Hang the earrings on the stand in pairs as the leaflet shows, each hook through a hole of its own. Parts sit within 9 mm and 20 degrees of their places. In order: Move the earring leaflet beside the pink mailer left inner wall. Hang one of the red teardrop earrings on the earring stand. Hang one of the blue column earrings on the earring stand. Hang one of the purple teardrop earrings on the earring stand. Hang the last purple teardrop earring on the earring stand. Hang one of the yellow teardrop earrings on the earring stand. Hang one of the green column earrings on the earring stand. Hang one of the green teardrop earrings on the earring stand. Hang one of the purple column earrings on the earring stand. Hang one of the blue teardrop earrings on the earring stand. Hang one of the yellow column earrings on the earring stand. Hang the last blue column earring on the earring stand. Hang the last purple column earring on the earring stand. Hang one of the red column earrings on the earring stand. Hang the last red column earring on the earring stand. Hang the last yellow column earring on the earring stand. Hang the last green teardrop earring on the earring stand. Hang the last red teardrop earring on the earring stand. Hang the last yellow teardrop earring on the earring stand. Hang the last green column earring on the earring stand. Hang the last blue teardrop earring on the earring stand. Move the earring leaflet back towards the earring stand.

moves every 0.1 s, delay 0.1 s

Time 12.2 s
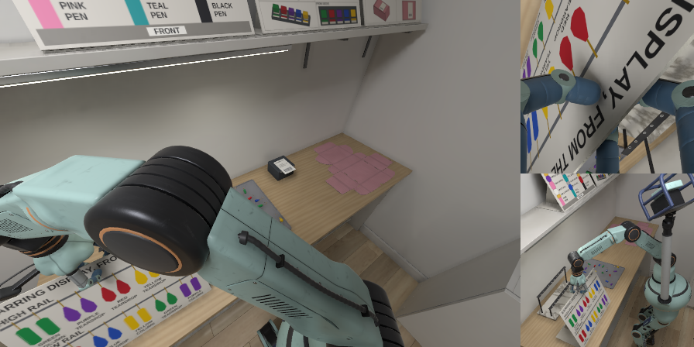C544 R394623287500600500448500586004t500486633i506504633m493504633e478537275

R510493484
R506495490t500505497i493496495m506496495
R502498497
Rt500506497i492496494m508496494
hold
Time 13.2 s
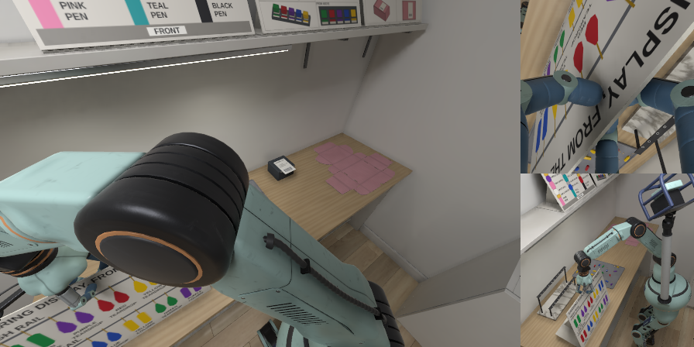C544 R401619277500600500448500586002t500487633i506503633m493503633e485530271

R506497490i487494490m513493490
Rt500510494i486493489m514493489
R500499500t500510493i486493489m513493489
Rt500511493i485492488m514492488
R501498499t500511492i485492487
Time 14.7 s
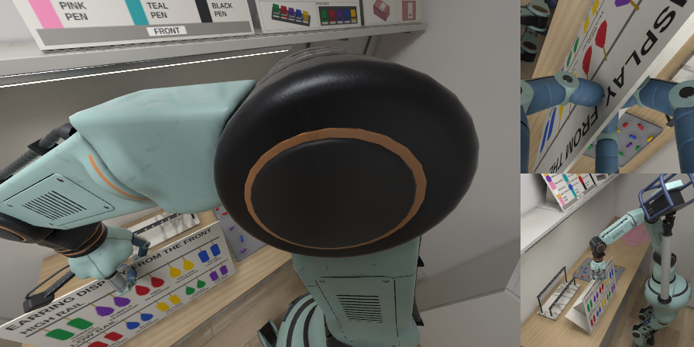C544 R429609284500600500448500586000t500488633i505503633m494503633e510516272

R547497528
R548498528
R547499528
R548499529
R548498529
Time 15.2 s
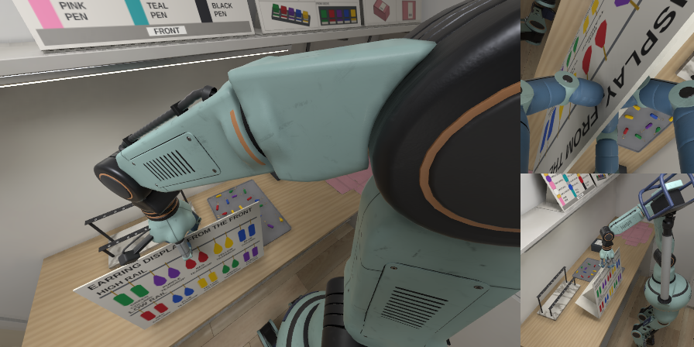C544 R455608300499600500448500586000t500488633i505503633m494503633e530510271

R548498529
R548499529500500499500
R547499529
R547499529
R547499529
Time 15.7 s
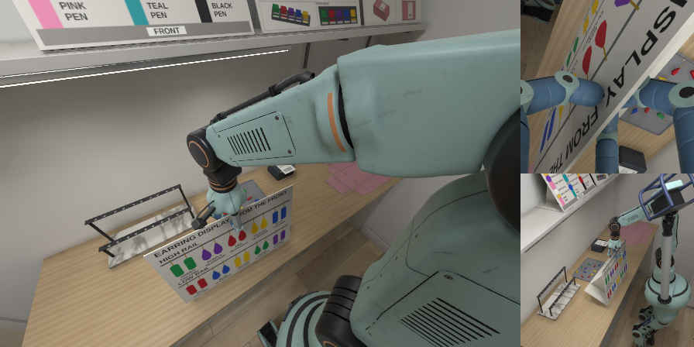C544 R484608317499600499448500585000t500488633i505503633m494503633e542508262

R548499530
R548499530
R547499530
R547499530
R548499530
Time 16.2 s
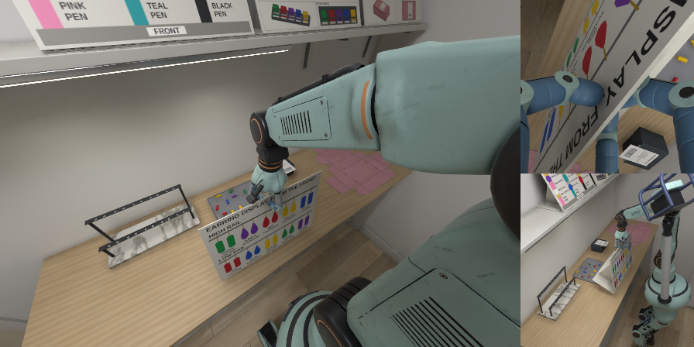C544 R508608332500600500448500585000t500488633i505503633m494503633e541508260

R548499530
R548499531
R547499531500500500500
R548499531
R549499531501500499500
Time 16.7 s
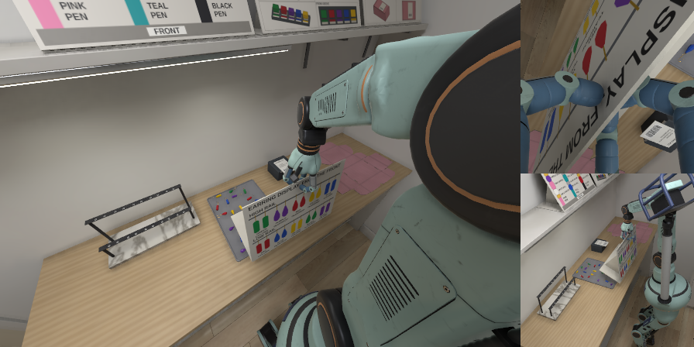C544 R534608348499600499448500585000t500488633i505503633m494503633e537509268

R548500530
R547500530
R548500531
R548500531
R548501530
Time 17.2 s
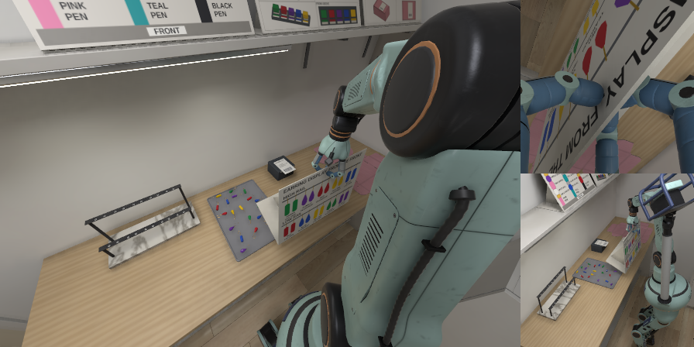C544 R561608364500600500448500585000t500488633i505503633m494503633e541512285

R547502530
R546502530
R545503529
R544505528
R541507526
